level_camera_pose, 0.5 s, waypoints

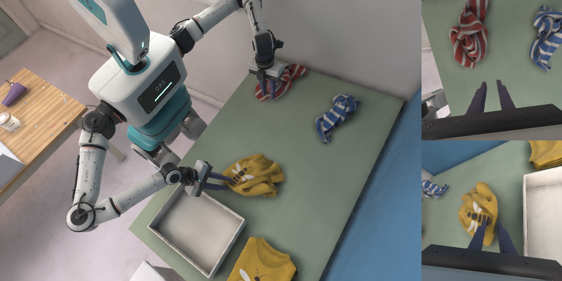R -128 957 351, 63 77 9, -51 50 -70, 30. L 79 861 704, 7 100 -5, 80 -8 -59, 29. Base. Camera 1004, -17 85 50, 98 20 0
R468739338563577509449550430030 L520715426507600495580492441029 B500500500

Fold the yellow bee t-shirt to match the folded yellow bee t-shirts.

R464735337563577509449550430030 L520716426508600495580491441029
